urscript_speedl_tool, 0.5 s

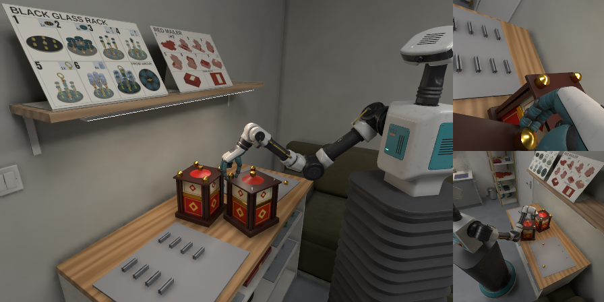R 24 487 1058, 0 100 1, -96 1 -27, 29, tips 15 25 124, 24 68 125, 6 69 126, -10 40 66, -21 39 59. Base. Camera 724, 0 33 94, 100 0 0

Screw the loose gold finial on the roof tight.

speedl(in_tool([0.000, 0.001, 0.000, 0.00, -0.02, -1.78]), a=5)
rq_move(207)
set_thumb([0.000, 0.007, 0.000])
set_index([0.000, -0.011, 0.000])
set_middle([0.000, -0.014, 0.000])
set_ring([0.000, 0.000, 0.000])
set_little([0.000, 0.000, 0.000])
set_base([0.000, 0.000, 0.000])
